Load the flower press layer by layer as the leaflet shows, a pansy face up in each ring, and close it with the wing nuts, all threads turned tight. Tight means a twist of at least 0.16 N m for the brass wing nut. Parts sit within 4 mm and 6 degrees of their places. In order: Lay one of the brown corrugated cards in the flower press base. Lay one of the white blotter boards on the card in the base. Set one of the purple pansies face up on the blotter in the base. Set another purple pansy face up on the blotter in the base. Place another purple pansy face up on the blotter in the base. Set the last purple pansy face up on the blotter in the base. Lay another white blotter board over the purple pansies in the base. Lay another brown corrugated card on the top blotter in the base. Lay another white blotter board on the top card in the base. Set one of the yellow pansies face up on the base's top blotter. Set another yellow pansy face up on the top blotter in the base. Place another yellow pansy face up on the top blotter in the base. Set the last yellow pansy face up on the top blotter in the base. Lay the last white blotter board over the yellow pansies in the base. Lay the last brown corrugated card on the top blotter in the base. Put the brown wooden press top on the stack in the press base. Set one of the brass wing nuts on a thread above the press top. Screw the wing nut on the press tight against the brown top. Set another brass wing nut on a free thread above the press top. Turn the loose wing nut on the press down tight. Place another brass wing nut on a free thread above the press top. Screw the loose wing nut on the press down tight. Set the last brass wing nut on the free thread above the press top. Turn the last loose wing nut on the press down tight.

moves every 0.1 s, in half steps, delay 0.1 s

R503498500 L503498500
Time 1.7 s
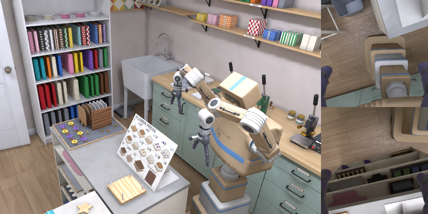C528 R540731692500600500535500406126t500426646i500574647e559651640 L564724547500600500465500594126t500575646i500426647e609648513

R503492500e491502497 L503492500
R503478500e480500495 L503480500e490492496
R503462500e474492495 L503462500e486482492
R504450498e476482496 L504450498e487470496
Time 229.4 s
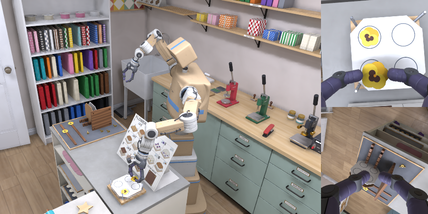C528 R444705746457590502576537447012t500485646i500514646e497631793 L477765541472594480441500581032t500526630i500477631e547684566

hold
hold
hold
hold
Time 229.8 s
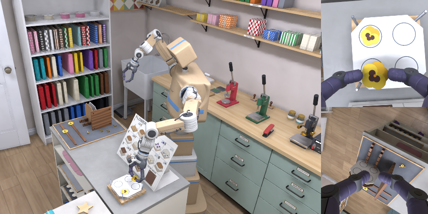C528 R444705746457590502576537447012t500485646i500514646e497631793 L477765541473594480441500581032t500526630i500477631e547684566

hold
hold
hold
hold
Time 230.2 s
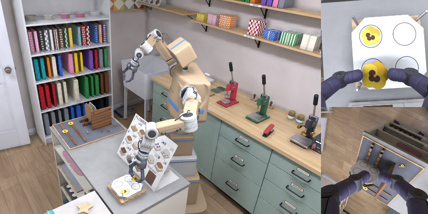C528 R444705746457590502576537447012t500485646i500514646e497631793 L477765541473594480441500581032t500526630i500477631e547684566

hold
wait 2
L503500503
L504508501
L504518501
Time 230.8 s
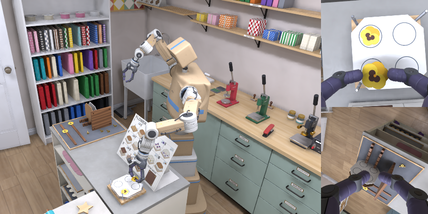C528 R444705746457590502576537447012t500485646i500514646e497631793 L477766541472594480441500581032t500526630i500477631e547684566

L504526501
L504532498
L504534498499498501500
L504530501
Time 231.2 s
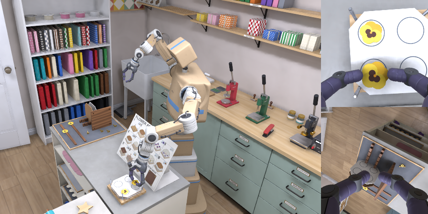C528 R444705746457590502576537447012t500485646i500514646e497631793 L477772541473594480441501581032t500526630i500477631e546685566

L504522501
L504510501
L503504503
hold
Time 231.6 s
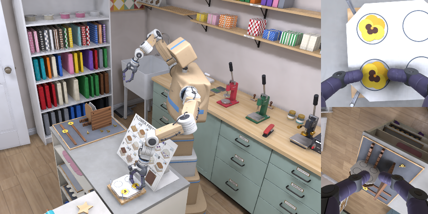C528 R444705746457590502576537447012t500485646i500514646e497631793 L477777541473594479441501580032t500526630i500477631e545687566

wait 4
L504496501
hold
L504494501
hold
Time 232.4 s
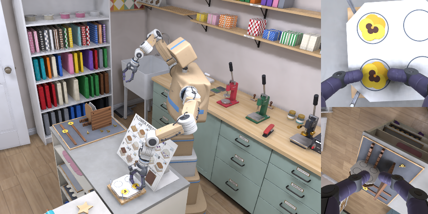C528 R444705746457590502576537447012t500485646i500514646e497631793 L478777540472594479441501580032t500526630i500477631e545687566

hold
L499496504
L497496503
hold
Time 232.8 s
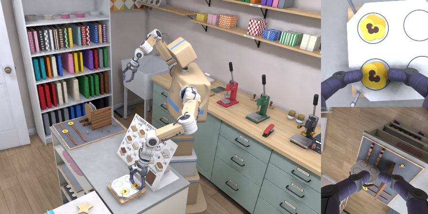C528 R444705746457590502576537447012t500485646i500514646e497631793 L478777540472594479441501580032t500526630i500477631e545687566

L500496503
hold
hold
Lt500496498i500505499
Lt500499500i500502500
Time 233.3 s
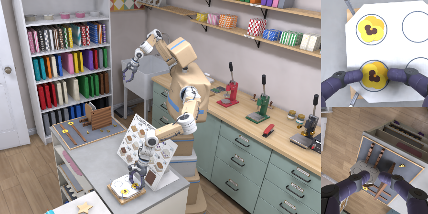C528 R444705746457590502576537447012t500485646i500514646e497631793 L477777541472594479441501580032t500526630i500476631e545687566

Lt500501500i500499500
Lt500504500i500497499
Lt500506501i500494500
Lt500507501i500492501
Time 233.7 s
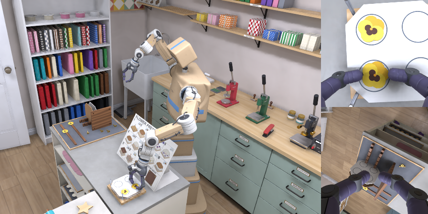C528 R444705746457590502576537447012t500485646i500514646e497631793 L477777541472594479441501580036t500528630i500475631e545687566

hold
Lt500502500i500496500
hold
L503496503
L503494503
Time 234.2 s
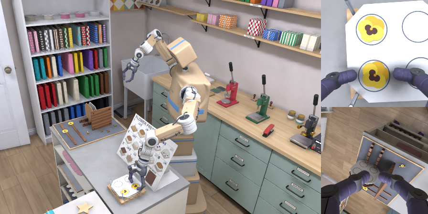C528 R444705746457590502576537447012t500485646i500514646e497631793 L477777541472594479441501580048t500533631i500468631e545687566

L500484503500496500500
L499474504500490500500
L493468507497478500500
L489466509494464503500
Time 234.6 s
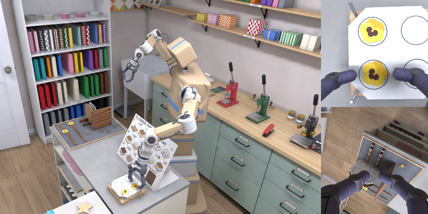C528 R444705746457590502576537447012t500485646i500514646e497631793 L477774541473594477436501577048t500533631i500468631e545686566

L480466512492448506500
L476470513489436506500
L476478513489440506500
L480482512489448506500
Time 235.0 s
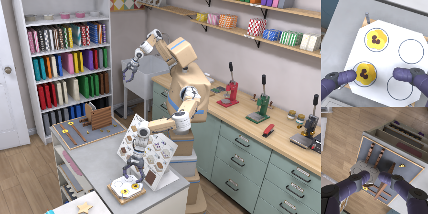C528 R444705746457590502576537447012t500485646i500514646e497631793 L472768542483591461410501543048t500533631i500468631e534684570

L489486509492462506500
L494490506494476503500
hold
Le485492507
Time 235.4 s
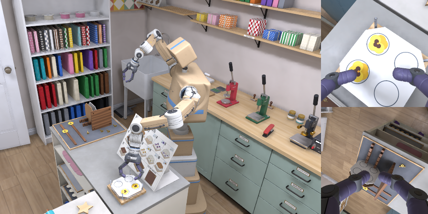C528 R444705746457590502576537447012t500485646i500514646e497631793 L470766543489588455403500524048t500533631i500468631e527683572

hold
L500494503499500501500
hold
L503496503
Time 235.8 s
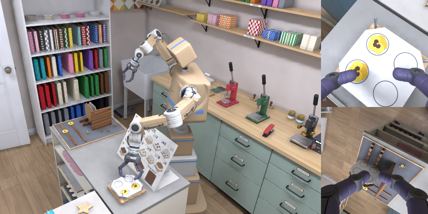C528 R444705746457590502576537447012t500485646i500514646e497631793 L470766543488588454403500524048t500533631i500468631e527682573

hold
B500500499
B504496491
B510488475
B516479459
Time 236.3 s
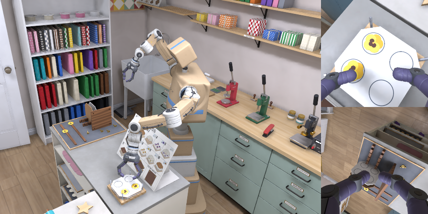C528 R444705749457590503575537445012t500485646i500514646e497631794 L466766545487588455403499526048t500533631i500468631e525682573

B521472445
B524467435
B525466433
B524468436
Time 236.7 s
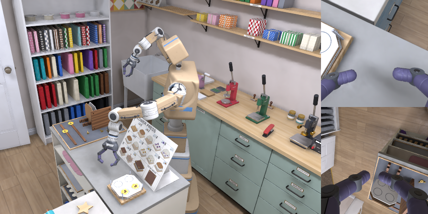C528 R441706779459591510565537433012t500485646i500514646e502632813 L429766575480588457409500542048t500533631i500468631e495682590

B521472443
B517478456
B510487474
B505494487
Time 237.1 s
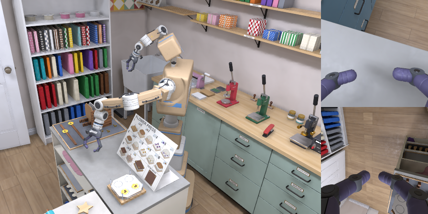C528 R445705805460591516554537424012t500485646i500514646e510631830 L402766605474588460416500555048t500533631i500468631e467682612

B508496486
B516494474
B525491459
B531488448
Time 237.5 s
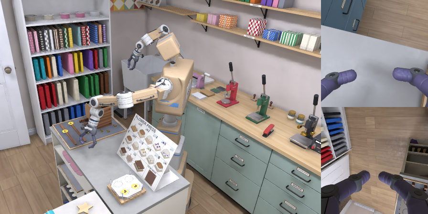C528 R446704813461590519549538421012t500485646i500514646e512631835 L391766616471588463420499560048t500533631i500468631e457682620

B536485440
B538484437
B535485440
B533486444
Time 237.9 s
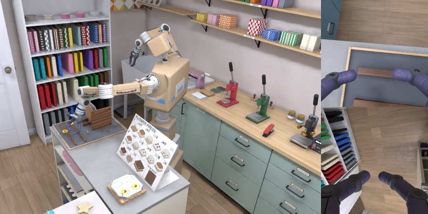C528 R447705839466591525535537414012t500485646i500514646e517631848 L359766655466588468432500573048t500533631i500468631e426682644

B526489456
B518493470
B509497485
hold
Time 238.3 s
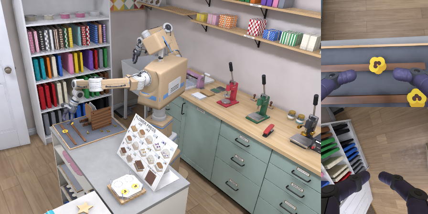C528 R452705855468591529525537410012t500485646i500514646e522631856 L342766682462588472440500580048t500533631i500468631e406682666

hold
hold
hold
hold
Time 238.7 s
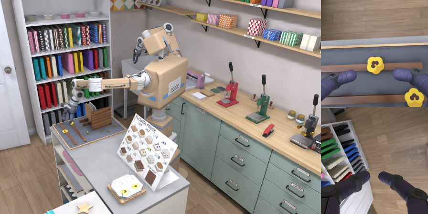C528 R452705854469590529525537410012t500485646i500514646e523631857 L342766681462588472441499580048t500533631i500468631e405682668

hold
hold
hold
hold
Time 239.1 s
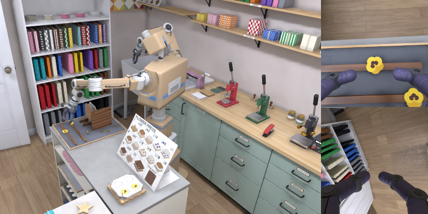C528 R452705854469590529525537410012t500485646i500514646e522631857 L342766681462588472440500580048t500533631i500468631e405682668

hold
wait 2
L503500500
L501508499
L500518497
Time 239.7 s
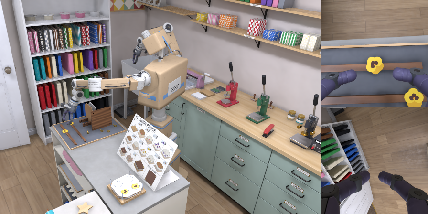C528 R452705854469590529525537410012t500485646i500514646e522631857 L342766681462588472440500580048t500533631i500468631e405682668

L497528497
L496538496
L494544494
L496542493
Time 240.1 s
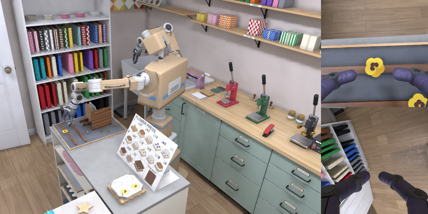C528 R452705854469590529525537410012t500485646i500514646e522631857 L341773681462588472440500580048t500533631i500468631e404686670

L497538494
L498530496
L500520497
L500510500500500500500
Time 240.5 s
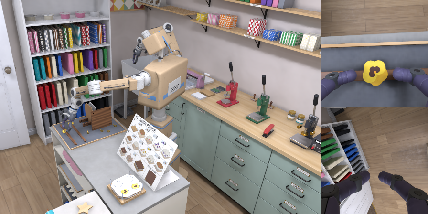C528 R452705854469590529525537410012t500485646i500514646e522631857 L340783679462588472440500580048t500533631i500468631e403691672

L501504501
L503498500
hold
hold
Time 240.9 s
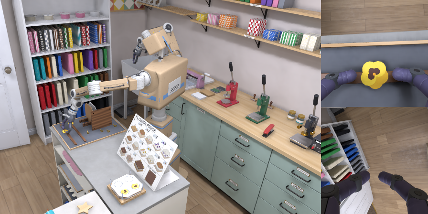C528 R452705854469590529525537410012t500485646i500514646e522631857 L339784679462588472440500580048t500533631i500468631e403691673

hold
Lt500495500i500505500
hold
hold
Lt500494500i500505500
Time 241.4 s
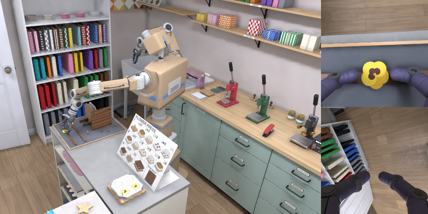C528 R452705854469590529525537410012t500485646i500514646e522631856 L339784679462588472440500580041t500529631i500471631e403691673

Li500505500
Lt500495500i500505500
Li500505500
Lt500502499i500502499
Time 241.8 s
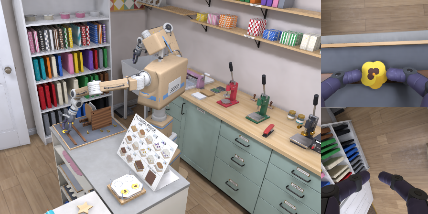C528 R452705854469590529525537410012t500485646i500514646e522631856 L339784679462588472440500580032t500524631i500475631e403691673

Lt500500498i500505498
Lt500498498i500507497
L503494500t500498499i500503499
L504490501
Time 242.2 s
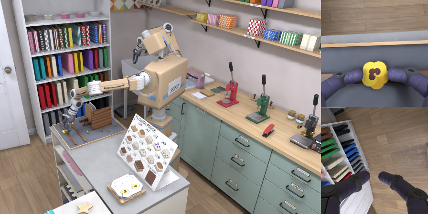C528 R452705854469590529525537410012t500485646i500514646e522631857 L339784679462588472440500580032t500526630i500477630e403691673

L504480496500504500500t500497499
L505464489500512500500
L509444473501526499500
L516426457501540499500
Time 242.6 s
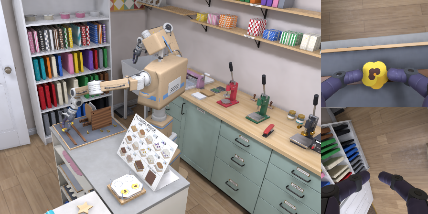C528 R452705854469590529525537410012t500485646i500514646e522631857 L340779678461588474445500584032t500525630i500476631e404689669

L519416446500550500500
L519420446500552500500
L515432453500546500500t500497499i500505498
L511454469500532500500
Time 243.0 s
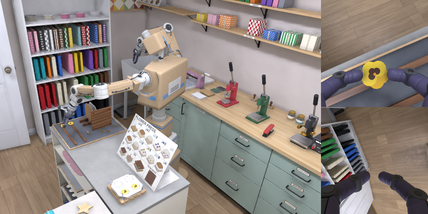C528 R452705854469590529525537410012t500485646i500514646e522631857 L343762666454589491481500598032t500525630i500476631e420685646

L507472481499518501500t500496499i500506498
Lt500496498i500507497
Lt500497499i500505498
Lt500498499i500504499
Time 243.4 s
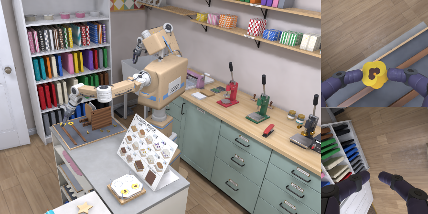C528 R452705854469591529525537410012t500485646i500514646e522631857 L343759664453588495489500599032t500525630i500476631e423686643

hold
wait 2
L502496504
hold
hold
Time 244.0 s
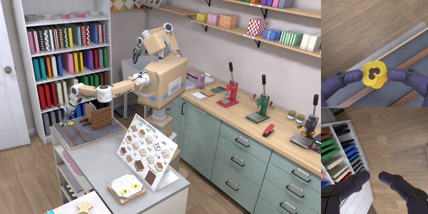C528 R452705854469590529525537410012t500485646i500514646e522631857 L343759664453588494489500599032t500525630i500477631e423686643

hold
B497501504
B486504518
B472509536
